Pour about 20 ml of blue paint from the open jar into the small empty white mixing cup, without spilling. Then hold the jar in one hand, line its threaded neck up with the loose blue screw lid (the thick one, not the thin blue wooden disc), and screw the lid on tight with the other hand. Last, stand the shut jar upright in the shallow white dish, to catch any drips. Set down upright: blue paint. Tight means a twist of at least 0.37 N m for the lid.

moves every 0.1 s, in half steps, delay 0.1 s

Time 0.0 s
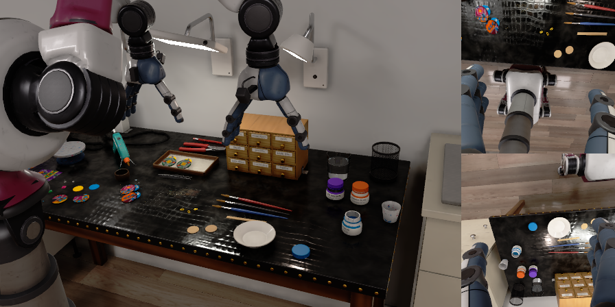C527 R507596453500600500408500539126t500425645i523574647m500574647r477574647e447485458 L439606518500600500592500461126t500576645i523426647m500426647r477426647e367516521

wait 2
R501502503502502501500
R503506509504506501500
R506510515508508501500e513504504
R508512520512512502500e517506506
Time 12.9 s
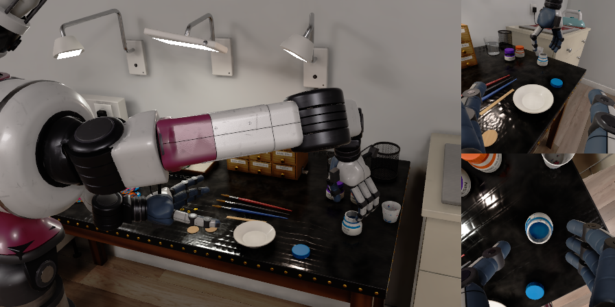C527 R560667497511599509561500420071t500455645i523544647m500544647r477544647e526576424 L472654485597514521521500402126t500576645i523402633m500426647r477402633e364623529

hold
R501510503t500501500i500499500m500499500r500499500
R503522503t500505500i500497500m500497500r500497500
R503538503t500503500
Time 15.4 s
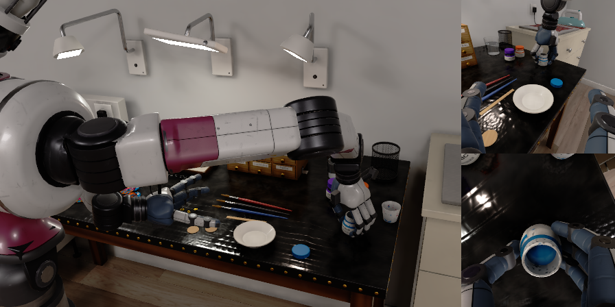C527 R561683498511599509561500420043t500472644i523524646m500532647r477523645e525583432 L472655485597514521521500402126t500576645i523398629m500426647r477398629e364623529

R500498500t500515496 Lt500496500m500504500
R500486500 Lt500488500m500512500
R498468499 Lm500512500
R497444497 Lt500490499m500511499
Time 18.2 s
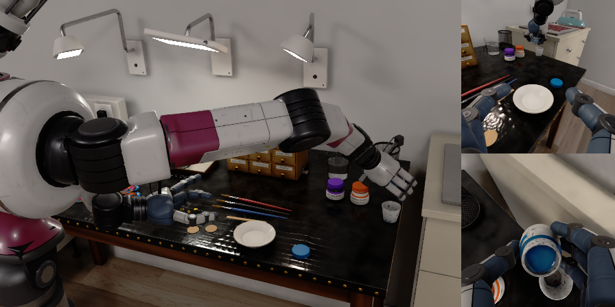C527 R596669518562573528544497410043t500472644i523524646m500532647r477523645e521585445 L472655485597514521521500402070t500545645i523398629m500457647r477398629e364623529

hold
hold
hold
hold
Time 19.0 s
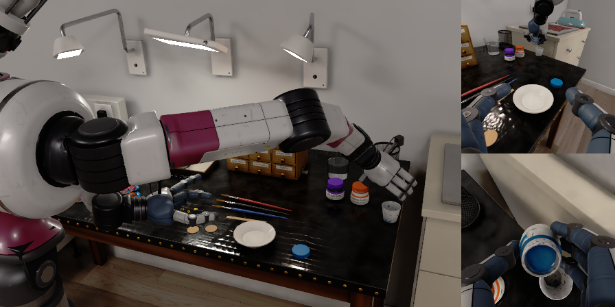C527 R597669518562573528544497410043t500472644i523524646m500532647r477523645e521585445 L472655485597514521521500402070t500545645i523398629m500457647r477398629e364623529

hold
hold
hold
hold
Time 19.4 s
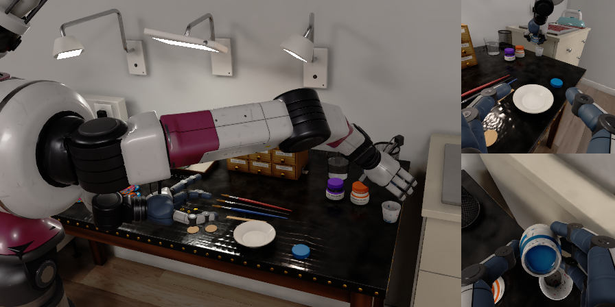C527 R597669518562573528544497410043t500472644i523524646m500532647r477523645e521585445 L472655485597514521521500402070t500545645i523398629m500457647r477398629e364623529

hold
hold
hold
hold
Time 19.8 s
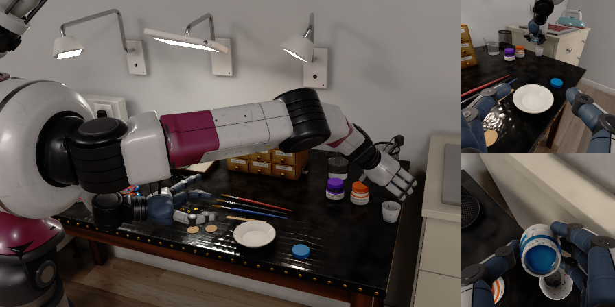C527 R597669518562573528544497410043t500472644i523524646m500532647r477523645e521585445 L472655485597514521521500402070t500545645i523398629m500457647r477398629e364623529

hold
hold
hold
R499498496501500498500
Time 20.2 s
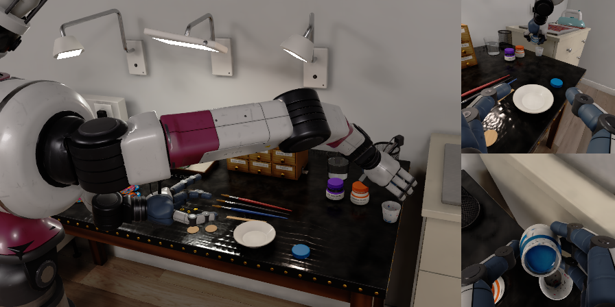C527 R597669518562573528544497410043t500472644i523524646m500532647r477523645e521585445 L472655485597514521521500402070t500545645i523398629m500457647r477398629e364623529

R497496491503500497500
R497496484504500495500
R497496482502500494500
R497496484501500496500
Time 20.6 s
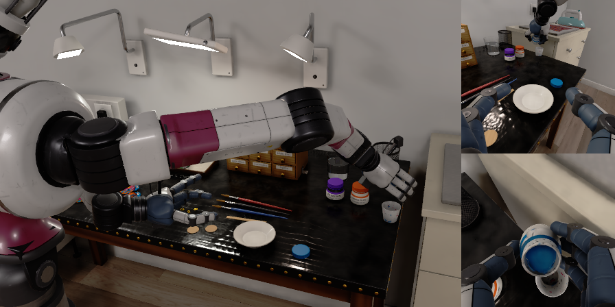C527 R596668515564571529544497410043t500472644i523524646m500532647r477523645e522584443 L472654485597514521521500402070t500545645i523398629m500457647r477398629e364623529

R497496489503500497500
R499498491504500493500
R499500497506500489500
R501502498506500487500
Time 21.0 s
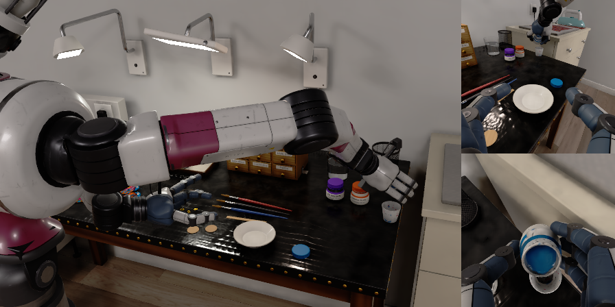C527 R596667513567567531544497410043t500472644i523524646m500532647r477523645e524583439 L472655485597514521521500402070t500545645i523398629m500457647r477398629e364623529

R502504501507500485500
R500504500507500485500
R497504501507500485500
R500504500507500485500
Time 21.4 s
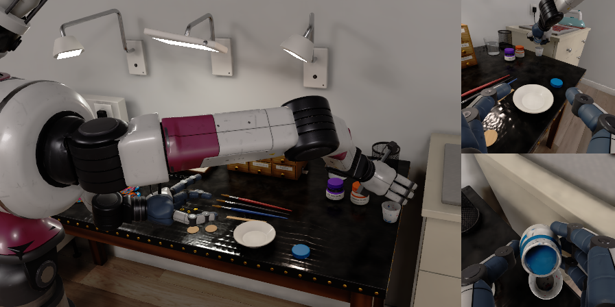C527 R596668514575557534543497410043t500472644i523524646m500532647r477523645e524587437 L472655485597514521521500402070t500545645i523398629m500457647r477398629e364623529

R500504500509498486500
R500504500509498486500
R501504498507500485500
R500504500506500487500
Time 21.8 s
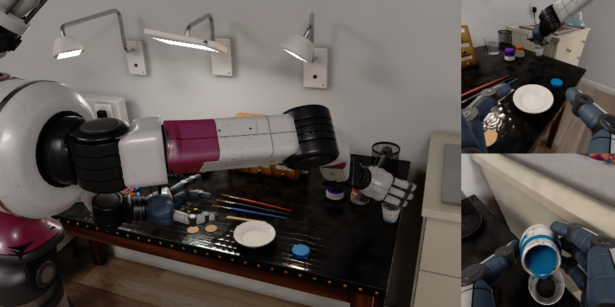C527 R596668514579548538544498410043t500472644i523524646m500532647r477523645e524589436 L472655485597514521521500402070t500545645i523398629m500457647r477398629e364623529

R498502499506500487500
R499502497507500485500
R498502499509500486500
R500502500509500486500
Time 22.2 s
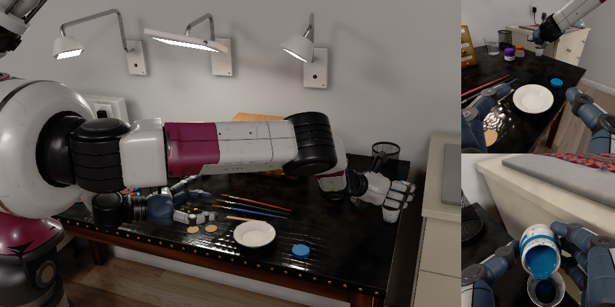C527 R596669513584537540544498410043t500472644i523524646m500532647r477523645e523594436 L472655485597514521521500402070t500545645i523398629m500457647r477398629e364623529

R500504500507500485500
R498504499507500485500
R498502499506500487500
hold
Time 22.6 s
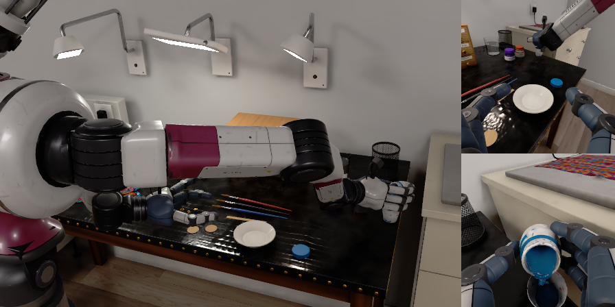C527 R596669513587527541543499410043t500472644i523524646m500532647r477523645e523597437 L472655485597514521521500402070t500545645i523398629m500457647r477398629e364623529

hold
hold
hold
hold
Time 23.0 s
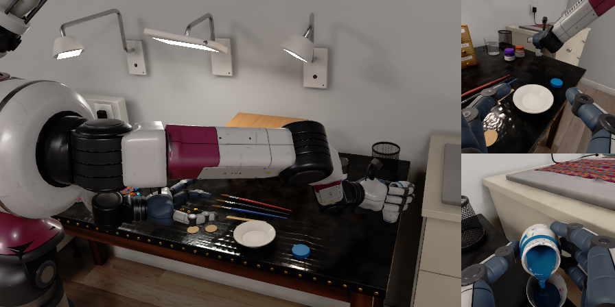C527 R596669513587525542543499410043t500472644i523524646m500532647r477523645e522598438 L472655485597514521521500402070t500545645i523398629m500457647r477398629e364623529

hold
R497500501505500491500
R498502499509500486500
R498502499506500489500
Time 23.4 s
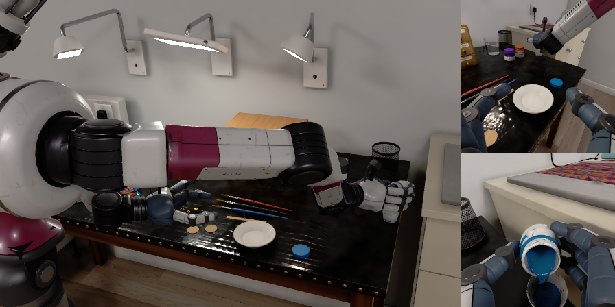C527 R596669513588521542543499410043t500472644i523524646m500532647r477523645e522599438 L472654485597514521521500402070t500545645i523398629m500457647r477398629e364623529

hold
R498500499501500498500
hold
R500500500
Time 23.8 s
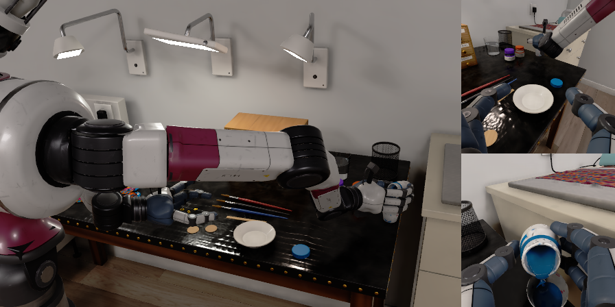C527 R595669513589517542543499410043t500472644i523524646m500532647r477523645e521601439 L472654485597514521521500402070t500545645i523398629m500457647r477398629e364623529

hold
hold
hold
hold
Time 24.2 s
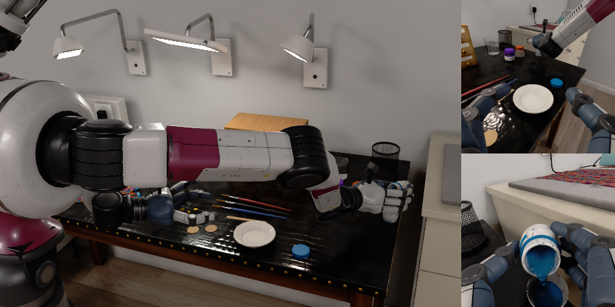C527 R595669513589517542543499410043t500472644i523524646m500532647r477523645e521601439 L472655485597514521521500402070t500545645i523398629m500457647r477398629e364623529

R500500500496500507500 Lt500497500m500502500
R502498501491500516500 Lt500495500i500501501m500508499r500501501
R504496499487500525500 Lt500498500i500499500m500501500r500499500
R504494501484500530500 Lm500499500
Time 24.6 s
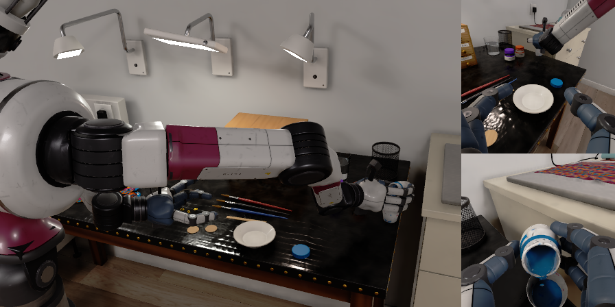C527 R596669513587526541543498410043t500472644i523524646m500532647r477523645e522599438 L472655485597514521521500402064t500543645i523398629m500461647r477398629e364623529

R502492501483500532500
R499492502482500534500
R500486500482500536500
R500480500482500536500
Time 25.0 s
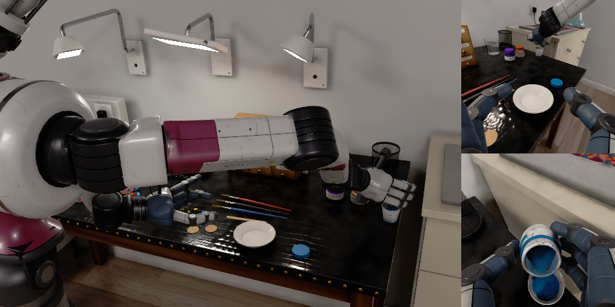C527 R596668513578551537544498410043t500472644i523524646m500532647r477523645e524590436 L472655485597514521521500402066t500543645i523398630m500459647r477398630e364623529

R494476498480498534500
R482478496479494531500
R458482492480486527500
R435486485480478521500
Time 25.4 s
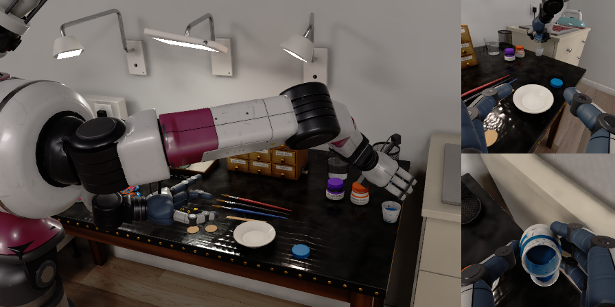C527 R591664513560574531549496413043t500472644i523524646m500532647r477523645e524578436 L472655485597514521521500402066t500543645i523398630m500459647r477398630e364623529

R420490480483474513500
R415494478484470509500e510480446
R411496477482468509500e508486446
R411498477482468509500
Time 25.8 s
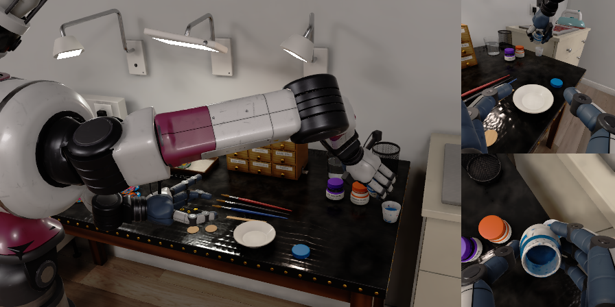C527 R574662508548582532567490426043t500472644i523524646m500532647r477523645e526572425 L472655485597514521521500402066t500543645i523398630m500459647r477398630e364623529

R412496479484470509500
R412496479484470509500
R410496478485468508500
R410496478485468508500
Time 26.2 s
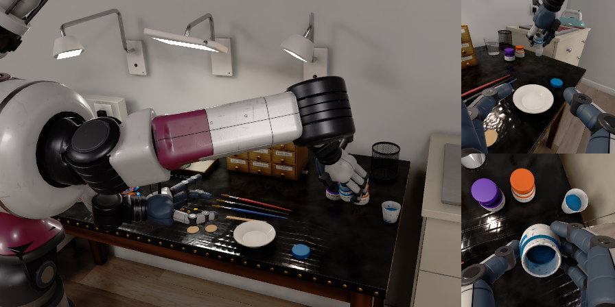C527 R557661505537587532580488442043t500472644i523524646m500532647r477523645e526570419 L472654485597514521521500402066t500543645i523398630m500459647r477398630e364623529

R412496479484470509500
R412496479482468509500
R412496479482468509500
R412496479485470508500
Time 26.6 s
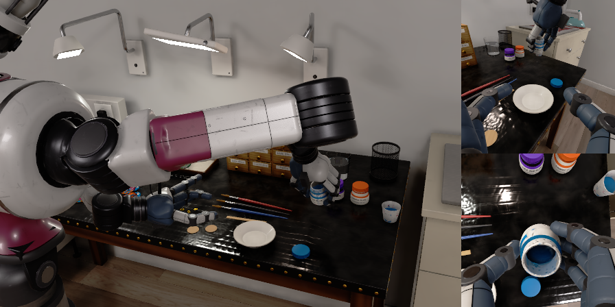C527 R536660500523593529593487466043t500472644i523524646m500532647r477523645e526568413 L472655485597514521521500402066t500543645i523398630m500459647r477398630e364623529

R412496479485470508500
R412496479484468509500e500494500 L502502501501500498500
R411494481484468509500e499494508 L505508504502500494500
R412496479485470508500 L511516506503500491500
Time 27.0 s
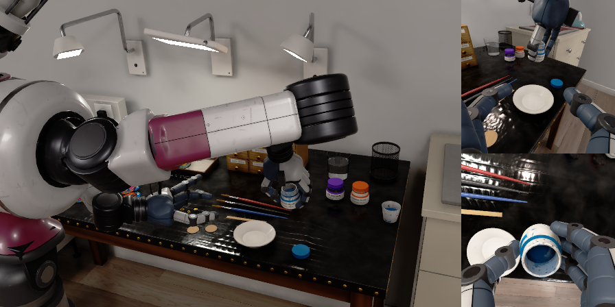C527 R519659496513596524599490486043t500472644i523524646m500532647r477523645e526567413 L472655485597513521521500402066t500543645i523398630m500459647r477398630e364623529

R416496480485470508500 L522524509503500484500
R423496485485472508500 L538528513504500482500
R441496489489478507500 L551522513504500487500
R461498491492486504500 L556510515503500492500
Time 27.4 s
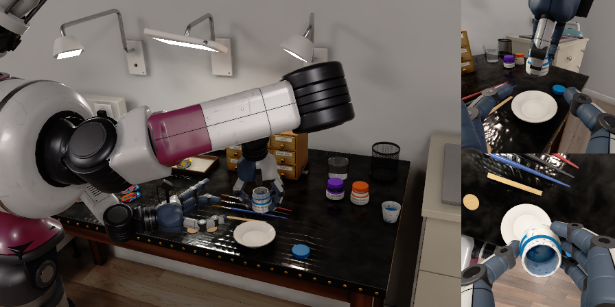C527 R502658493504599515600495508043t500472644i523524646m500532647r477523645e525564417 L478660487598502521521500402066t500543645i523398630m500459647r477398630e365628525

R481498494497494503500 L559502513
L555500512
R500500500 L551500513
L545500511
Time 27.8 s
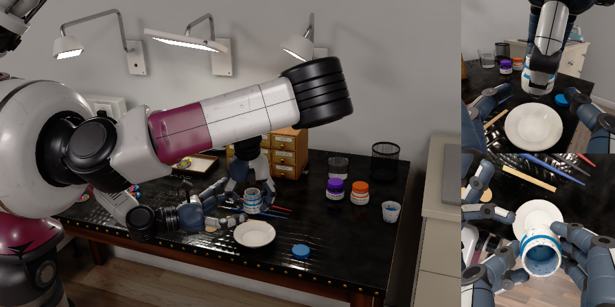C527 R498658491502599513599497513043t500472644i523524646m500532647r477523645e525563419 L490660490598499521521500402066t500543645i523398630m500459647r477398630e372629520

L533500509
L523500506
hold
hold
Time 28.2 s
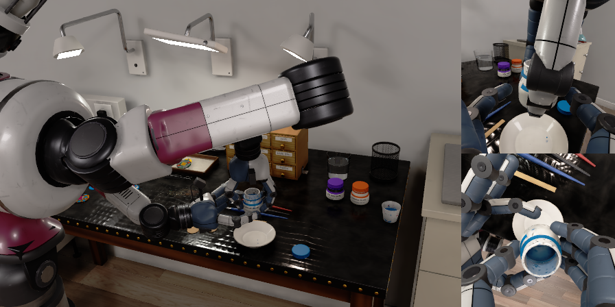C527 R498658492502599513599497513043t500472644i523524646m500532647r477523645e525563419 L497660491598500521521500402066t500543645i523398630m500459647r477398630e378627516

L500500500
Lt500496500i500499499m500504500r500499499
Lt500495500m500505500
Lm500505500
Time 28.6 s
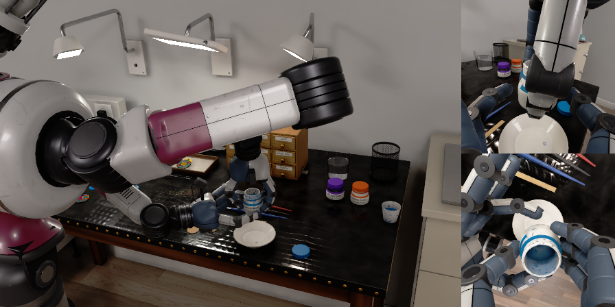C527 R498658491502599513599497512043t500472644i523524646m500532647r477523645e525563419 L497660491598500521521500402061t500540645i523399630m500462647r477399630e378627516

Lt500495500m500505500
Lt500495500m500505500
Lt500495500m500505500
Lt500495500m500505500
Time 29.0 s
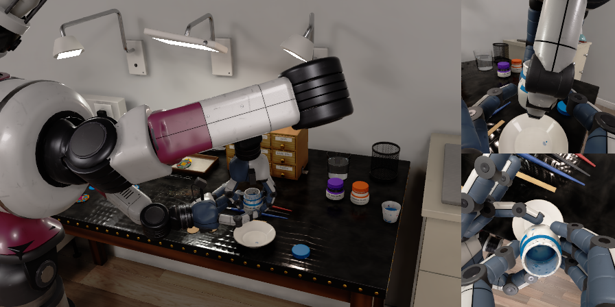C527 R498658491502599513599497512043t500472644i523524646m500532647r477523645e525563419 L497660491598500521521500402052t500536645i523399631m500466647r477399631e378627516

Lt500495500m500505500
Lt500495500m500501500
Lt500494499i500499499m500510498r500499499
Lt500482495i500501501m500529490r500501501
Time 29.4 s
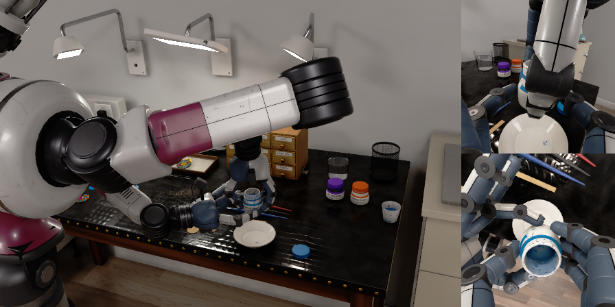C527 R498658492502599513599497513043t500472644i523524646m500532647r477523645e525563419 L497660491598500521521500402046t500532645i523399631m500469647r477399631e378627516

Lt500471489i500504504m500544479r500504504
Lt500467487i500507505m500547476r500507505
Lt500467486i500508506m500547475r500508506
Lt500467487i500507505r500507505
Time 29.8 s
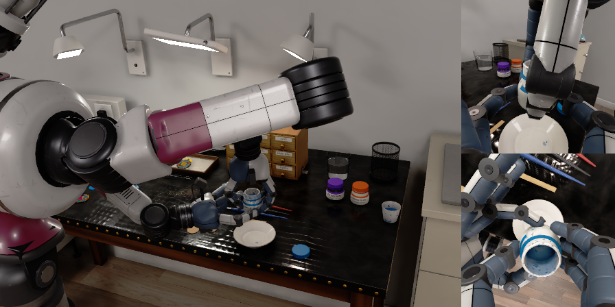C527 R498658491502599513599497513043t500472644i523524646m500532647r477523646e525563419 L497660491598500521521500402042t500531645i523405635m500471646r477405635e378627516

Li500507504r500507504
Lt500468487i500507504r500507504
Li500507504r500507504
Rt500510498i500497500m500491499r500497500 Li500507504r500507504
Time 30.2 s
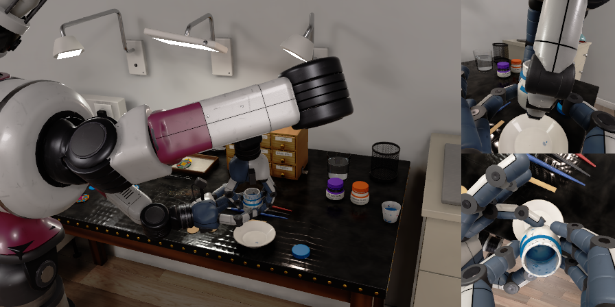C527 R498658492502599513599497513043t500472644i523524646m500532647r477523646e525563419 L497660491598500521521500402042t500530644i523414641m500471646r477414641e378627516

Rt500502500i500499500m500498500r500499500
Rt500499500i500501500m500501500r500501500
Rt500498500i500503500m500502500r500503500 Li500503501r500503501
Rt500497500i500504500m500504500r500504500
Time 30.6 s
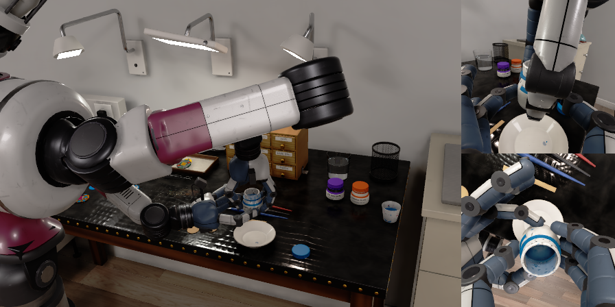C527 R498658492502599513599497513046t500469645i523524646m500534648r477524646e525563419 L497660491598500521521500402042t500530644i523419644m500471646r477419644e378627516

Rt500494500i500509500m500506500r500509500
Rt500489499i500512500m500507499r500512500 Li500501501r500501501
Rt500492500m500503499r500511500
hold
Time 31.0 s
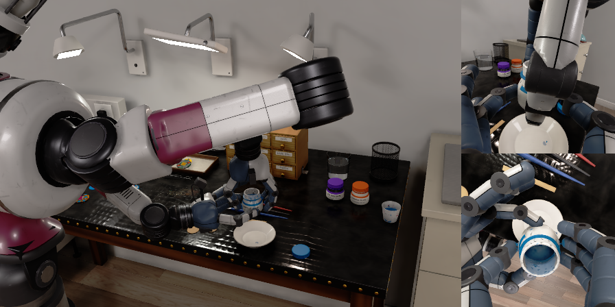C527 R498658492502599513599497512059t500462645i523534646m500540647r477534646e525563419 L497660491598500521521500402042t500530644i523421645m500471646r477421645e378627516

hold
Ri500502501
Rr500501501
hold
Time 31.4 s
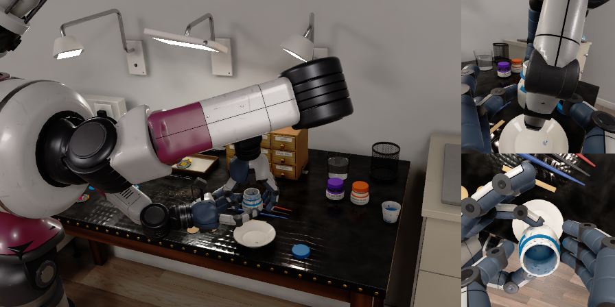C527 R498658491502599513599497512062t500460645i523539647m500539647r477538646e525563419 L497660491598500521521500402042t500530644i523422645m500471646r477422645e378627516

hold
hold
R500486500i500499500m500499500r500499500
R500470500
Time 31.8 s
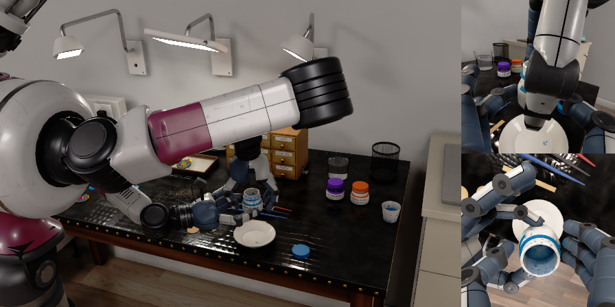C527 R498657491502599513599497513062t500460645i523539647m500539647r477539647e525563419 L497660491598500521521500402042t500530644i523422645m500471646r477422645e378627516

R504448499498500499500
R515438492t500501500
R546458477493500502500t500505500i500498500m500498500r500498500
R576490462487500502500t500502500
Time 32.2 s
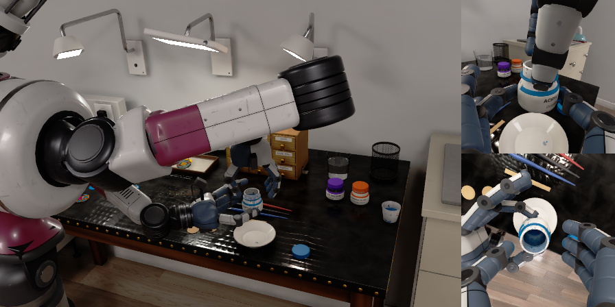C527 R501647490502599512599496513061t500460645i523539647m500539647r477538647e524561414 L497660491598500521521500402042t500530644i523422645m500471646r477422645e378627516

R592516457485500501500t500506499i500496499m500496499r500496499
R590530458485500501500t500499500i500499500m500499500r500499500
R574556461487500500500t500499500
R558578471492500499500
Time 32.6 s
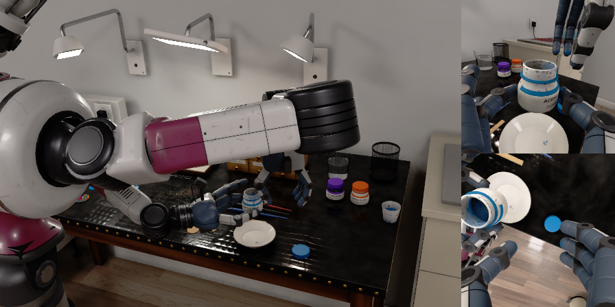C527 R520653480500600501599500513056t500463645i523536647m500537646r477536647e525568405 L497660491598500521521500402042t500530644i523422645m500471646r477422645e378627516

R537590483
R520588492
R508572494
R503548497
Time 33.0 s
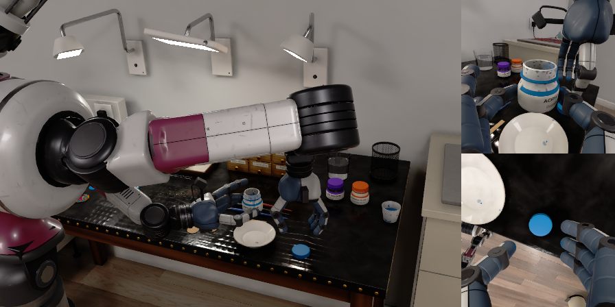C527 R526669478500600499599500513057t500462645i523537647m500537647r477537647e526570409 L497660491598500521521500402042t500530644i523422645m500471646r477422645e378627516

R503522499
hold
R500500500
hold
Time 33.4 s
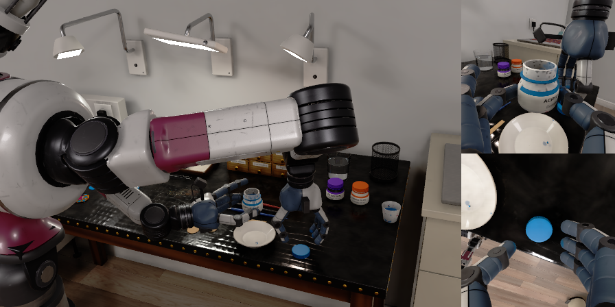C527 R526674477500600500599500513057t500462645i523537647m500537647r477537647e526571412 L497660491598500521521500402042t500530644i523422645m500471646r477422645e378627516

hold
hold
hold
hold
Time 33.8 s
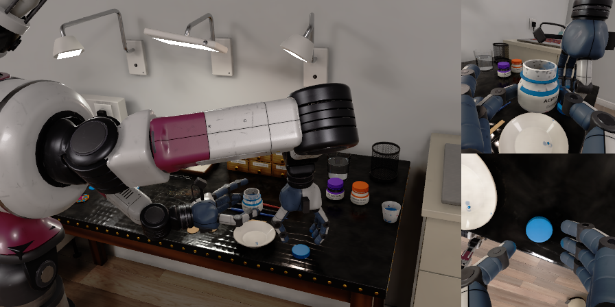C527 R526674477500600500599500513057t500462645i523537647m500537647r477537647e526571412 L497660491598500521521500402042t500530644i523422645m500471646r477422645e378627516

R500502500
R500510500
R500518500
R499528502
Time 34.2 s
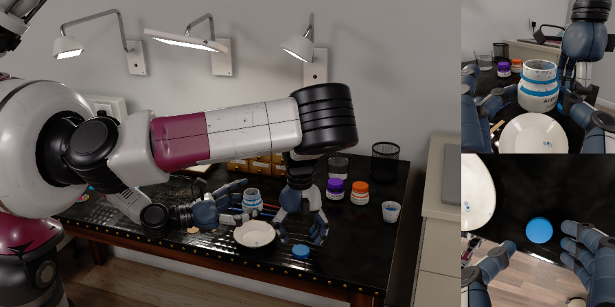C527 R526675477500600500599500513057t500462645i523537647m500537647r477537647e526571412 L497660491598500521521500402042t500530644i523422645m500471646r477422645e378627516

R501534503
R502534501
R501528498
R500518500
